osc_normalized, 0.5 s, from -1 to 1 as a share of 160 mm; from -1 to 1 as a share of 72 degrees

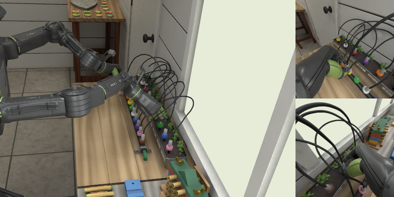R 721 -62 140, 59 24 -77, 38 -92 1, 2, tips 15 34 125, 16 59 126, 7 45 63, -10 43 56, -22 42 50. L 605 193 151, 57 -28 -77, -43 -90 1, 2, tips 15 -35 124, 16 -60 125, 7 -45 62, -10 -43 56, -22 -42 51. Base. Camera 327 -1168 936, 24 82 -53, 97 -23 9

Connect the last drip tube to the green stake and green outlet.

[-0.014, -0.009, -0.086, 0.015, 0.019, 0.000, 1.00, 0.007, 0.041, -0.019, 0.010, -0.045, -0.020, 0.000, 0.000, 0.000, 0.000, 0.000, 0.000, 0.000, 0.000, 0.000, 0.000, 0.000, 0.000, 0.000, 0.000, 0.000, 1.00, 0.000, 0.000, 0.000, 0.000, 0.000, 0.000, 0.000, 0.000, 0.000, 0.000, 0.000, 0.000, 0.000, 0.000, 0.000, 0.000, 0.000, 0.000]
